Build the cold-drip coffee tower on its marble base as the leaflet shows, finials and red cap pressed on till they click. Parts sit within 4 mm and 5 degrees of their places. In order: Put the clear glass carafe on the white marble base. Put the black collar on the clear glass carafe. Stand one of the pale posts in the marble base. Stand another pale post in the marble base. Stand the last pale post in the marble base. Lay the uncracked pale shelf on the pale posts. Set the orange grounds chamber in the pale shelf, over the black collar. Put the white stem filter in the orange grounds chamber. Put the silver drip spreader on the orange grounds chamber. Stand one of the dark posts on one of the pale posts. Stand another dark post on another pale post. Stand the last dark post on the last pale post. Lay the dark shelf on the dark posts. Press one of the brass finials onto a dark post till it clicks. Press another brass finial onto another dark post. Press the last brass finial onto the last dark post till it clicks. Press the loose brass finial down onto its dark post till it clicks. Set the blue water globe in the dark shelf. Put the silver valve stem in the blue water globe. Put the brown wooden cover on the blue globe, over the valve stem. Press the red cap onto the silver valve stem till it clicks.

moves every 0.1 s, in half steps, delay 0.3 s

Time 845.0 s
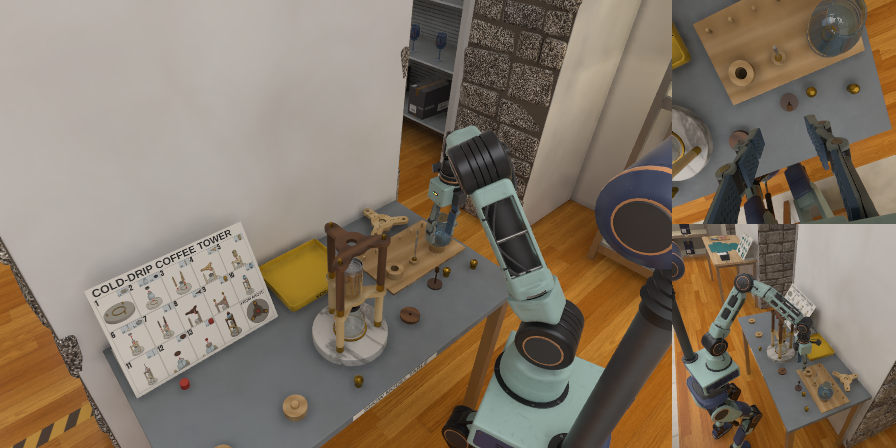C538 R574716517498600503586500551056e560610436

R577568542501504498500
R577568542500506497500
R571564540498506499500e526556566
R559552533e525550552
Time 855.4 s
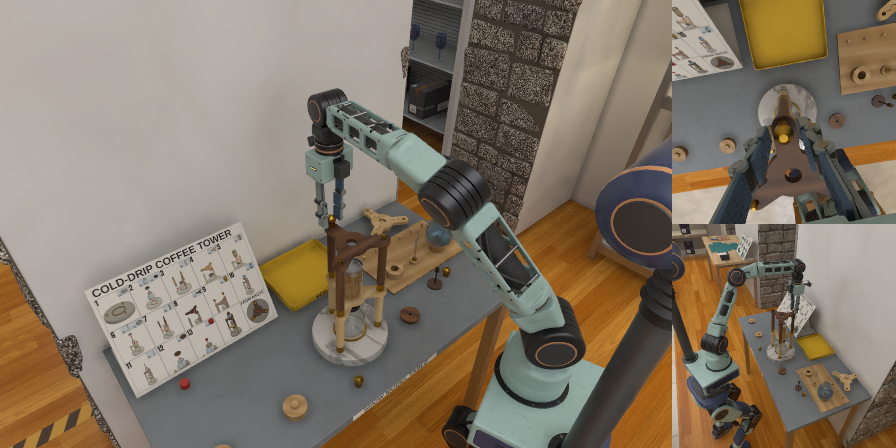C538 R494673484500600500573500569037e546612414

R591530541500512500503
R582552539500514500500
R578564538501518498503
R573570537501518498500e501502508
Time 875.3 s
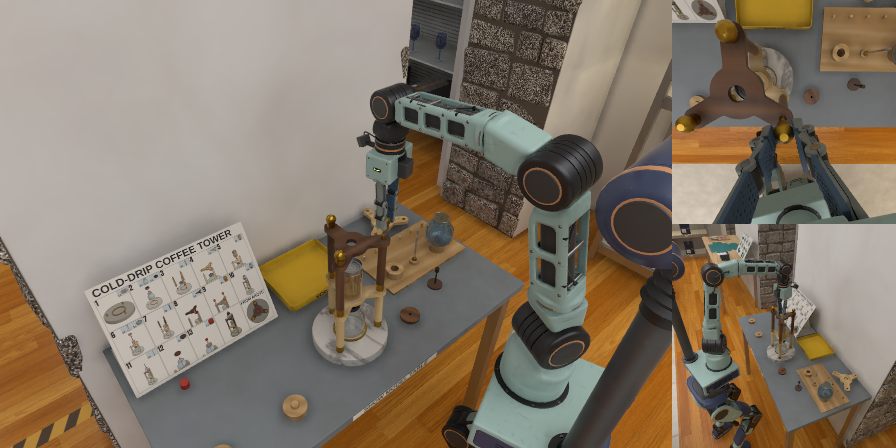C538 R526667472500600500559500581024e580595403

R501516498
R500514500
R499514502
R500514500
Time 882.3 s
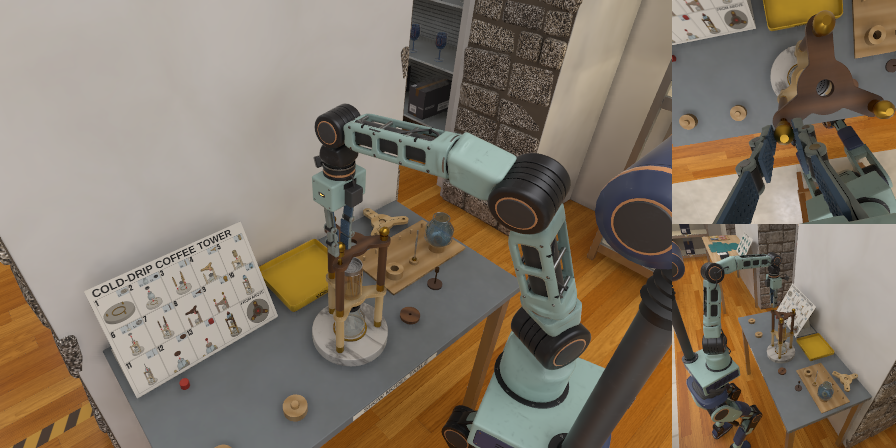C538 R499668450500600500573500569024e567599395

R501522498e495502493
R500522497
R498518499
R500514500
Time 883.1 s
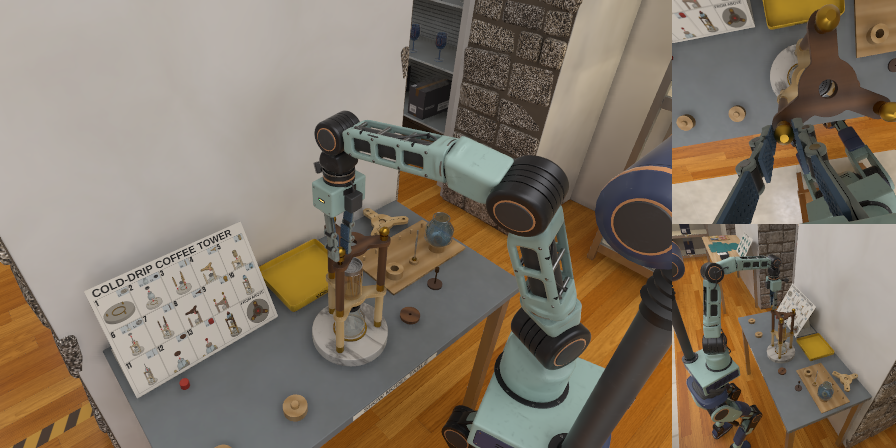C538 R499672450500600500573500569024e567599394

R500502500
R500502500
hold
R500504500
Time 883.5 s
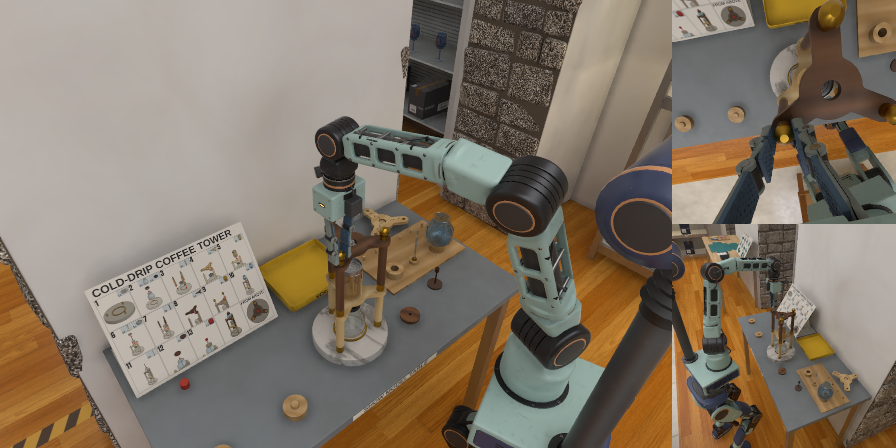C538 R499675450500600500573500569024e566599394

R500510500
R500518500
R500526500
R500532500
R500530500
R500520500
R500510500
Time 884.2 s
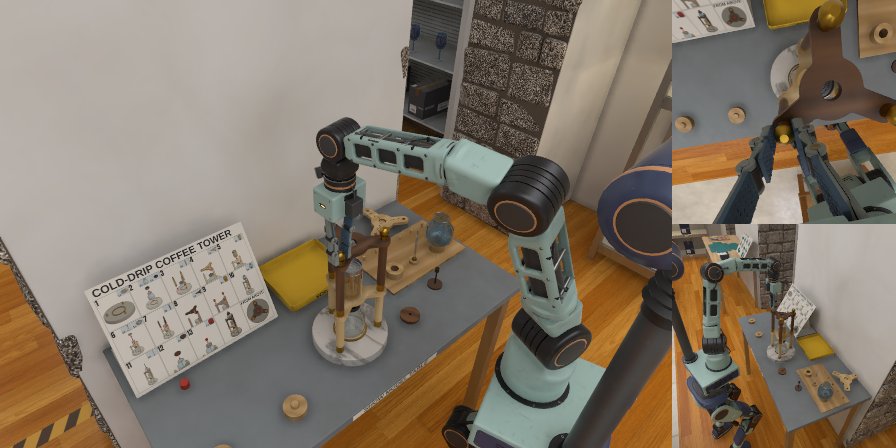C538 R499675450499600500573500569024e566599394

R500504500
R500496500
R500492500
R500490500
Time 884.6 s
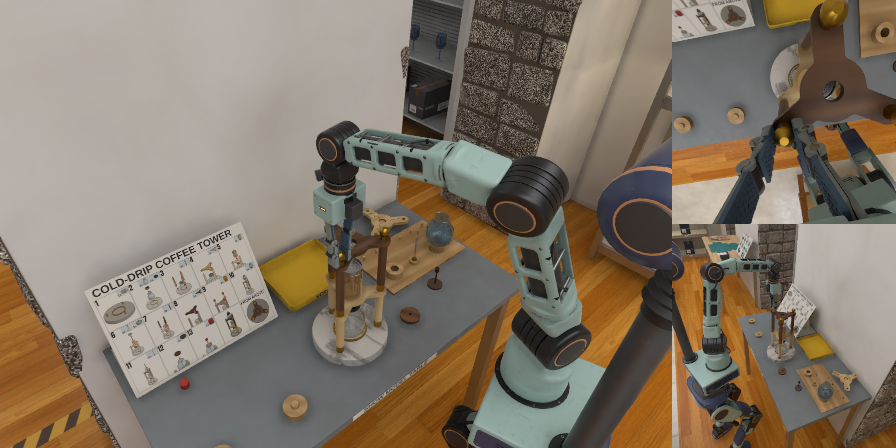C538 R499677450499600500573500569023e566599394

hold
hold
hold
R500502500
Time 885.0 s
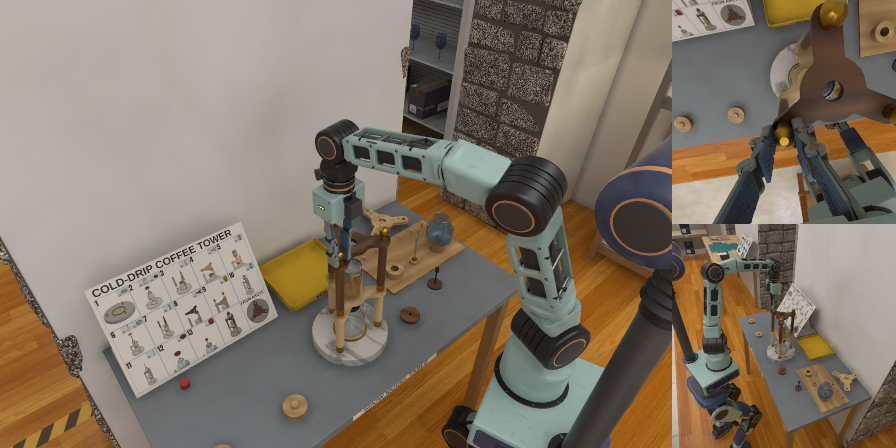C538 R499676450500600500573500569023e566599394

R503504500
R501502498
hold
R500500500
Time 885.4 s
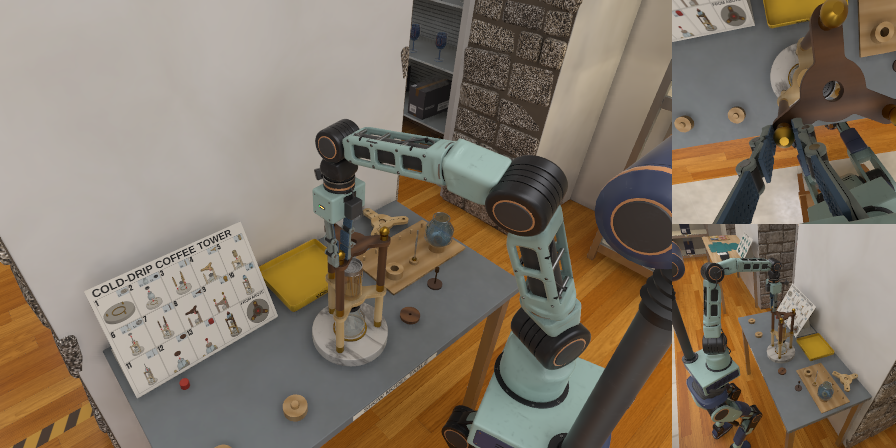C538 R499676450500600500573500569023e566599394

hold
hold
R500500500500500500513
hold
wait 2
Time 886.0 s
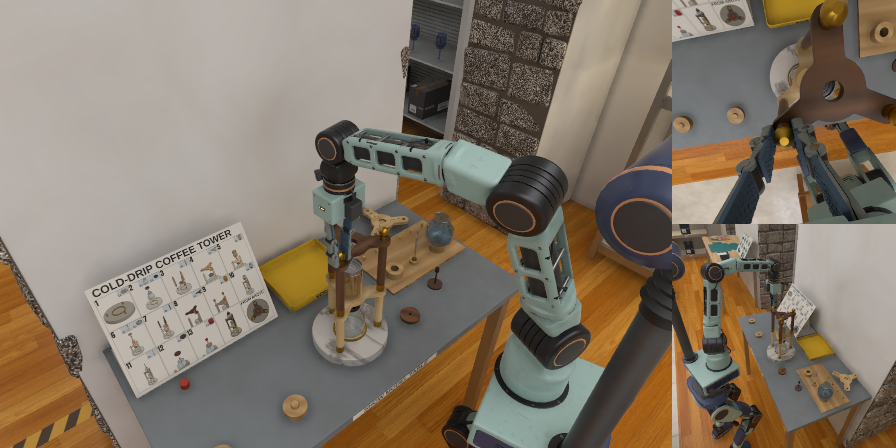C538 R499676450500600500573500569023e566599394

hold
hold
R500468500
R503436505500500500505
R520436535
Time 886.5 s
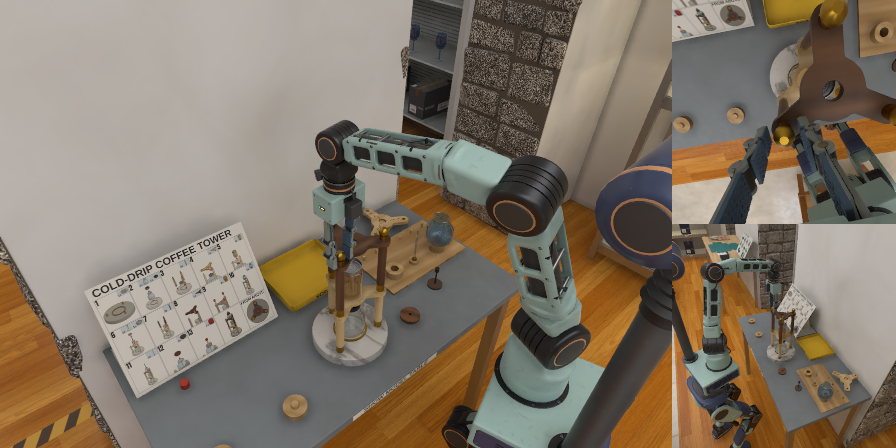C538 R499676450500600500573500569037e566599394

R538460567498502499511e491502521
R550486588498504499500e484506526
R553508593500504500517e483508530
R556520596e482508532
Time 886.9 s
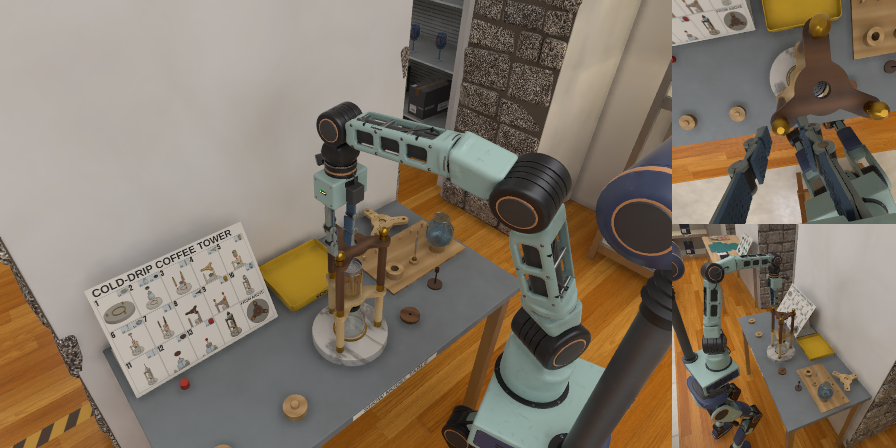C538 R501666453500600501573500569037e568599396

R557526594500502500507e479508535
R558534590e479510537
R558540587501504498506e481514539
R562544582e481516542
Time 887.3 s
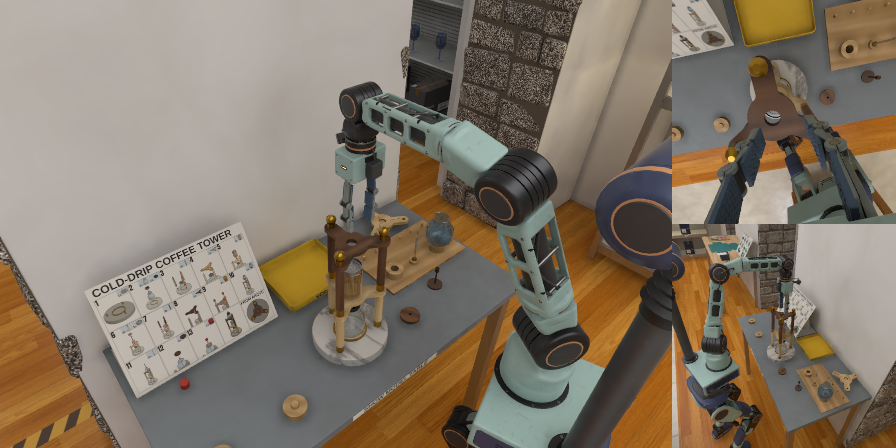C538 R512666473500600500574500567054e564600402

R563548578502502501506e484514541
R564552573502502501500
R564554573503504500504
R564554573
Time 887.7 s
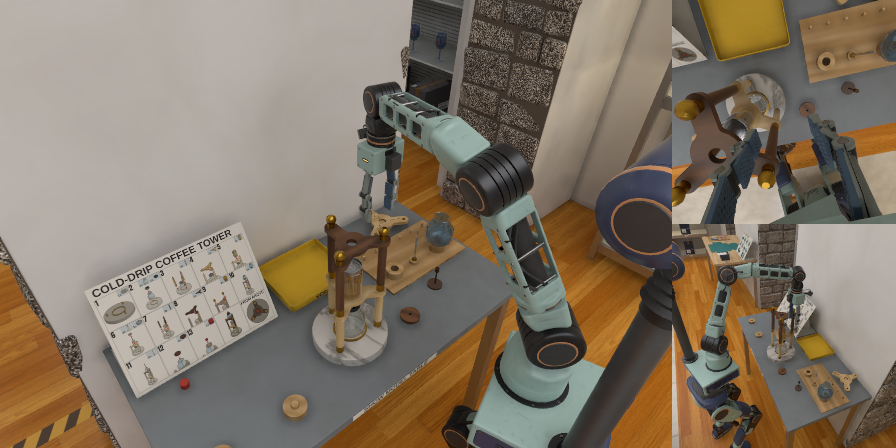C538 R525675492500600499576500565064e559603412

R565554575503502500504
R567554576503502500500
R564550573500504500503e491534565
R567550573e494540570
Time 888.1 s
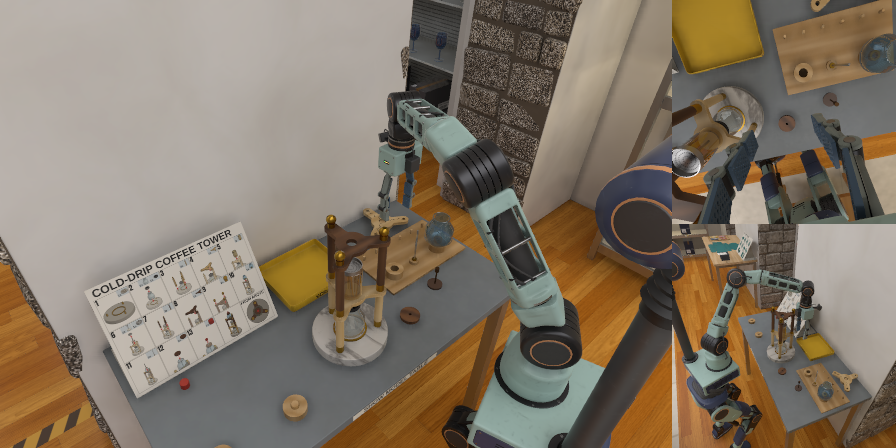C538 R539686508500600499577500564073e556607423

R568552574503504500503e504540571
R567550573e511540571
R565548575502502501503e516544575
R565550575502502501500
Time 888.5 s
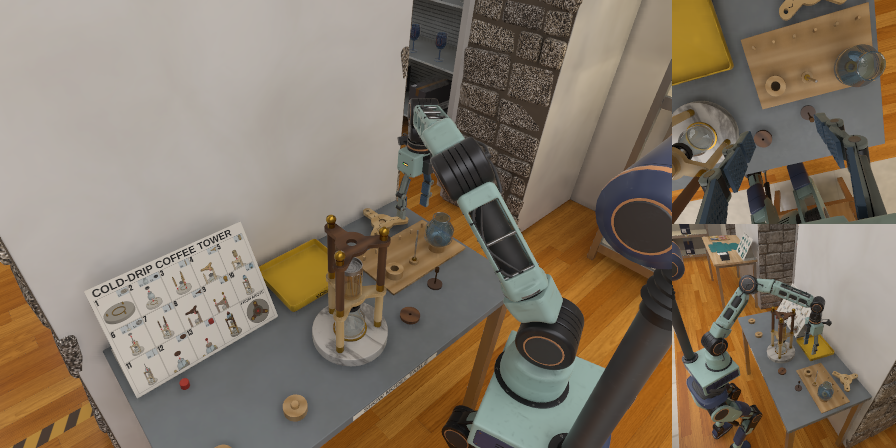C538 R553698524500600499578501562080e554615438

R568552574503504500503
R565548572503504500500
R559544570
R549536556503502500500
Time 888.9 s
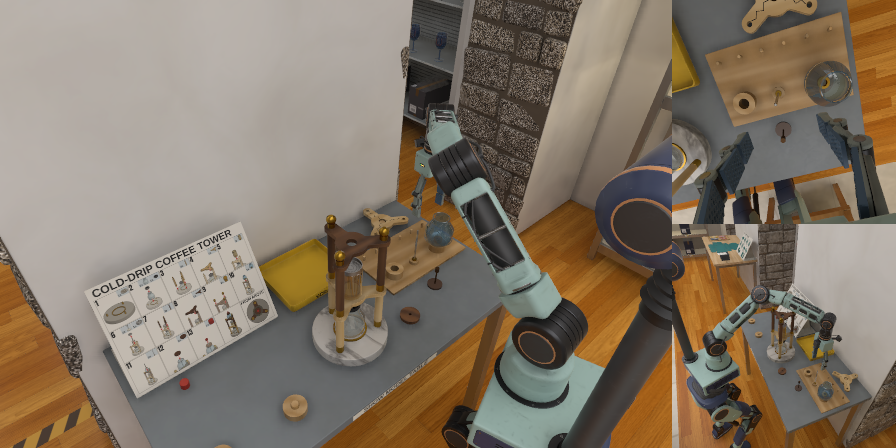C538 R568709541500600499579501561085e558625455

R537528541
R516514521
R504504508
hold
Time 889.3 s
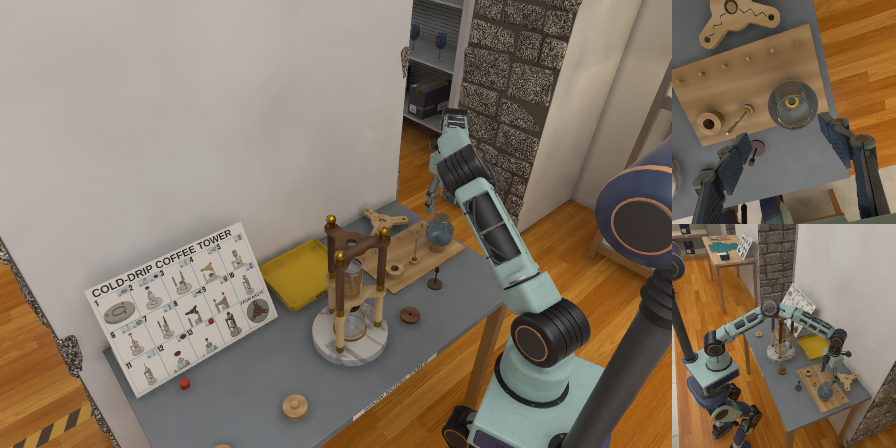C538 R581719555500600499581500559088e567636470

hold
R497524500500500500490
R496548499
R497556500e488524508
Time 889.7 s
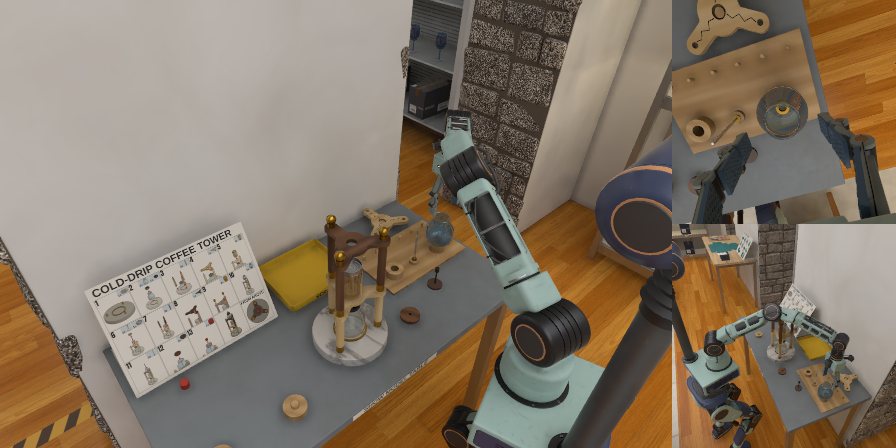C538 R583721558500600500581500559088e569639472

R500546500
R500528500
R497508500
hold
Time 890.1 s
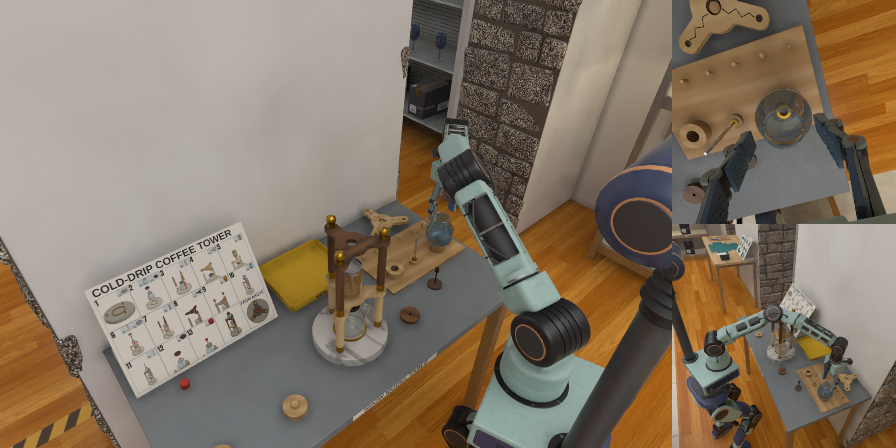C538 R583728558500600500581500559078e567642473

R500500500500500500467
hold
hold
hold
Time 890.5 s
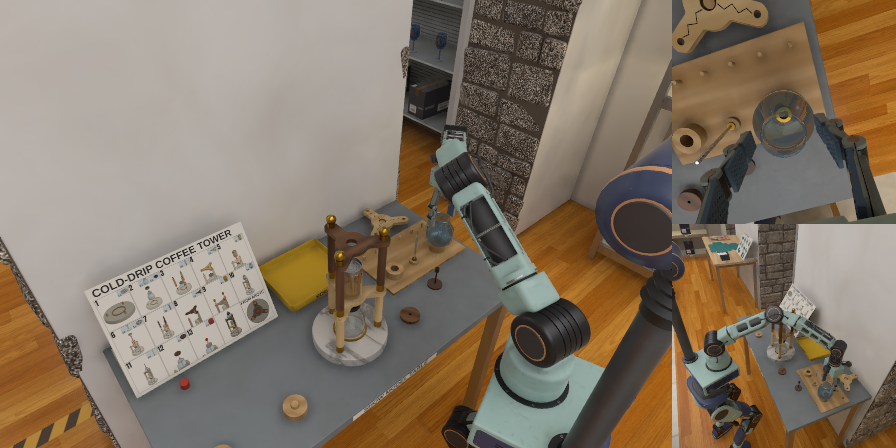C538 R583732558500600500581500559078e566643474

hold
hold
hold
hold
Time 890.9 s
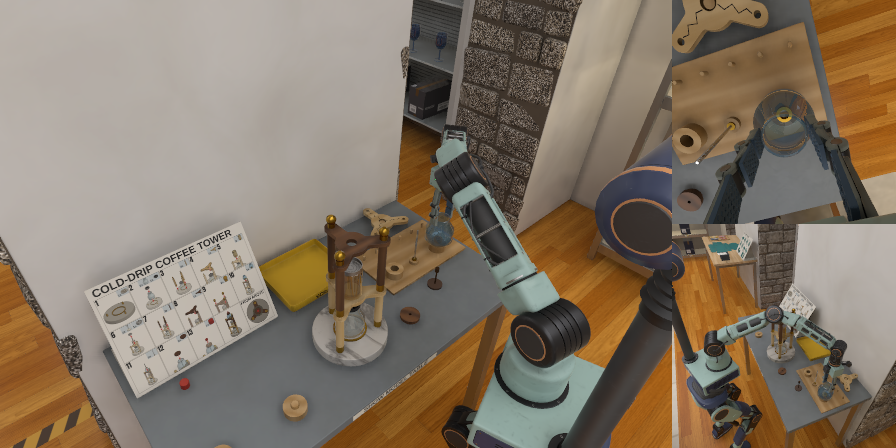C538 R583732558500600500581500559055e566643474

R500478500
R498452499
R494420492
R486404483
R472400471
R460404457500498500500e479450454
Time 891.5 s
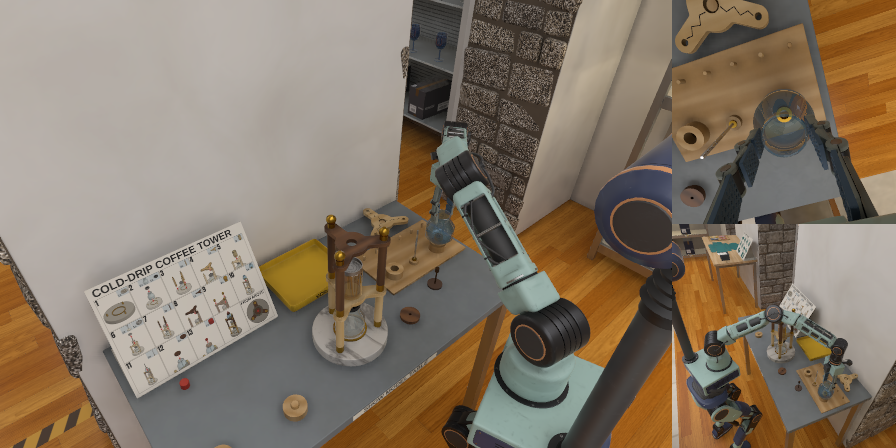C538 R583728558500600500581500559055e567641473

R451414446
R446422443498496499500
R444426439
R440428435499496502500
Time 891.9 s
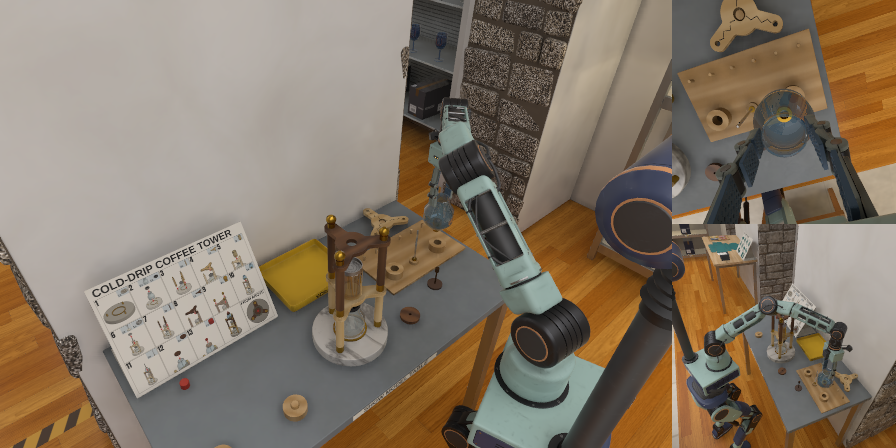C538 R577707552500600501580500560055e565630464

R438432433
R438432433498498499500
R440434432498496499500e487468437
R438436433
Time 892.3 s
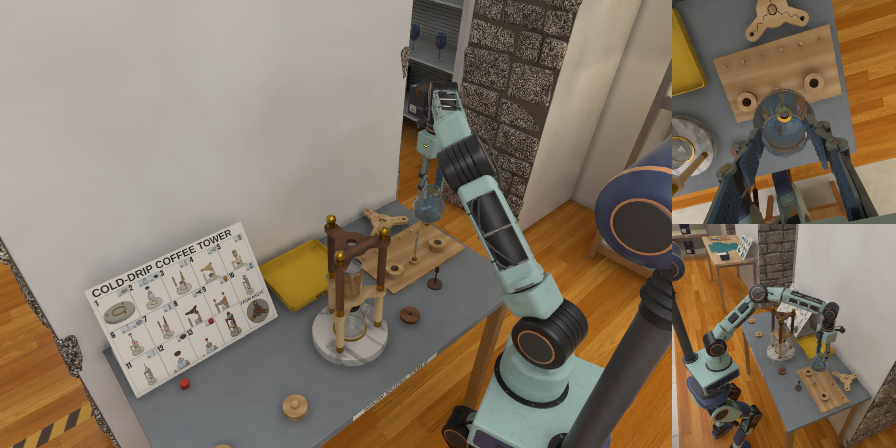C538 R565691538500600501579499562055e560619450

R438436433499498502500
R438434433499496502500
R438434433
R437436432498496499500
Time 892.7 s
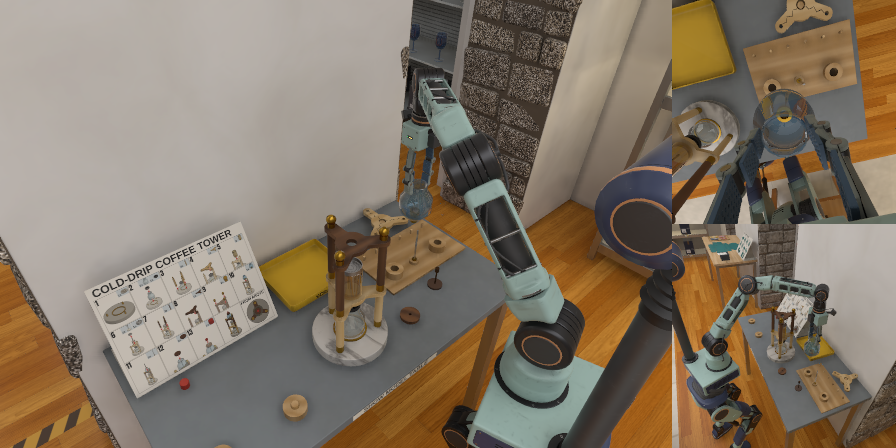C538 R552677524500600501577499563055e558611436

R435436431
R435436431499496502500e498488462
R439440432499496502500
R438442431
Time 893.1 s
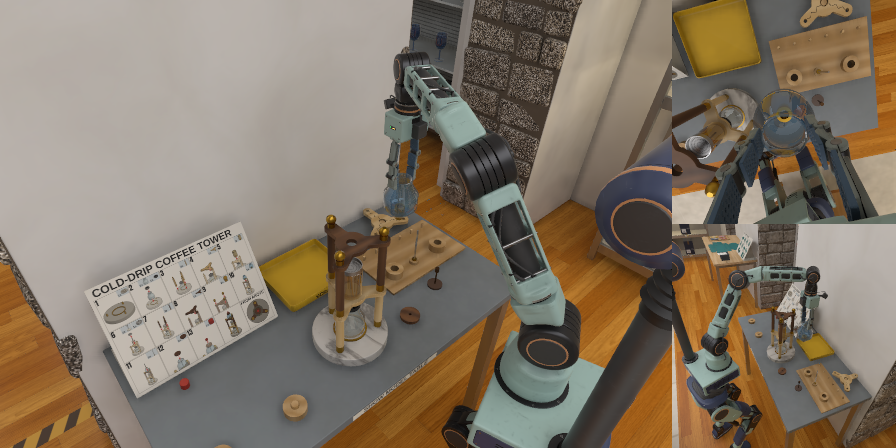C538 R538663509501600500576499565055e560606425

R436448427500498500500
R434454422499496502500
R437470417499496502500
R441486418
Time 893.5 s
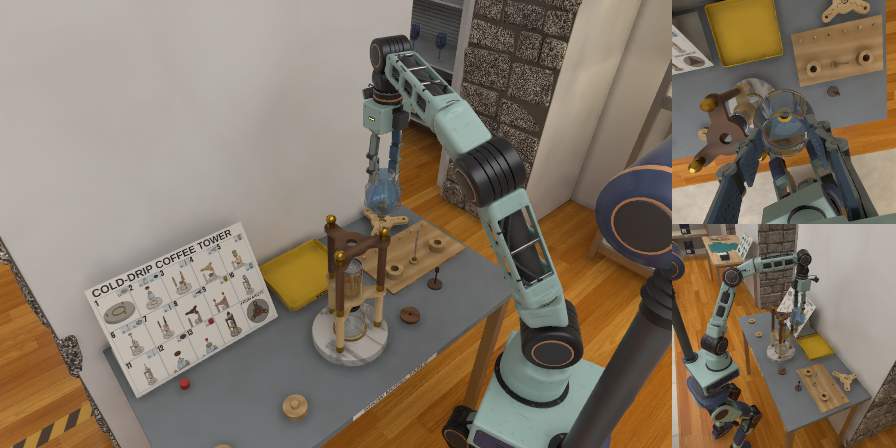C538 R525650494500600500575499567055e560604417

R452494426500498500500e499498463
R467498442
R484500469497498500500
R496498492
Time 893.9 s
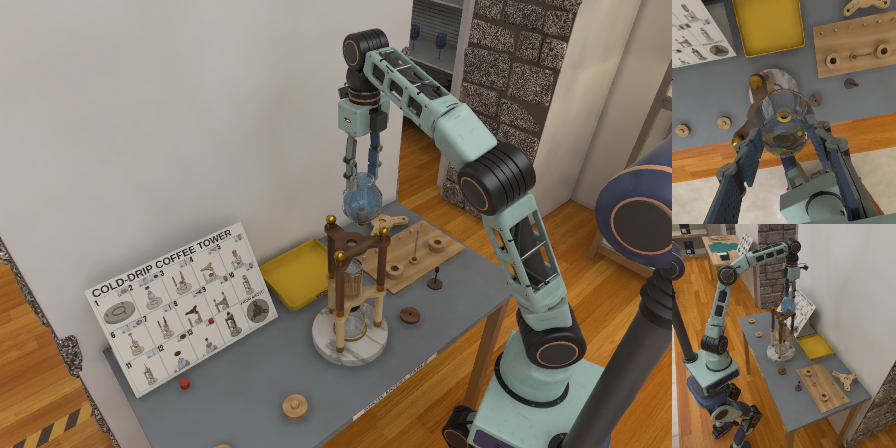C538 R511643476500600501573499568055e560602409

hold
hold
R500512500
R499524502
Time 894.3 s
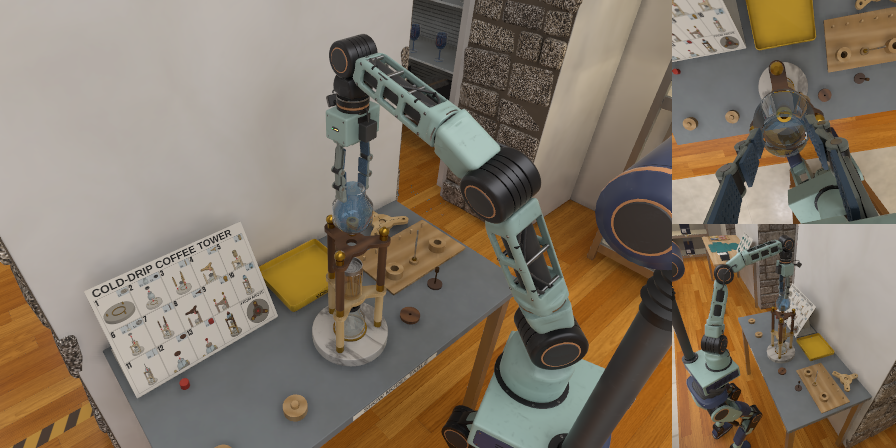C538 R506643469500600500572500569055e560602406

R497526500
R500522500
R500518500
R500514500
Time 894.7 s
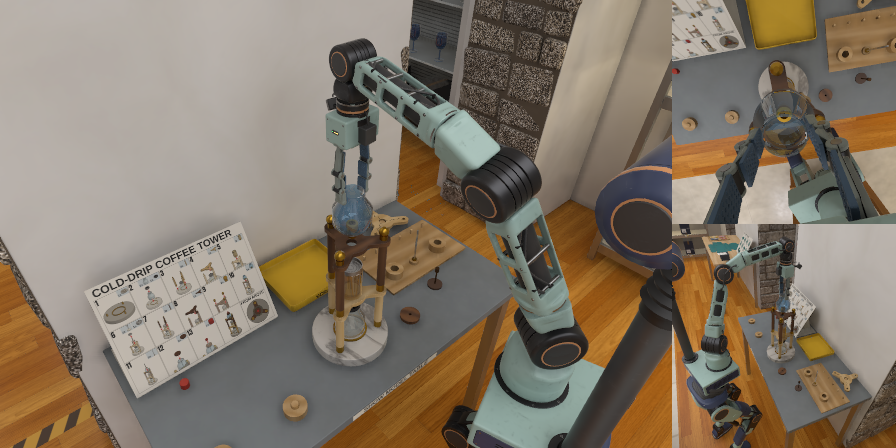C538 R506646469500600500572500569055e561602405

R500512500
R500514500
R500514500
R500514500
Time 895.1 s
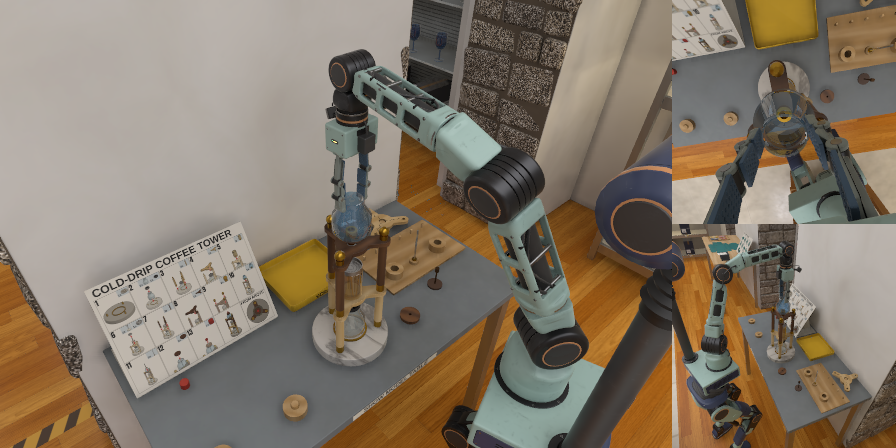C538 R506650469500600500572500569055e561601404

R501514498
R501514498
R500508500
hold
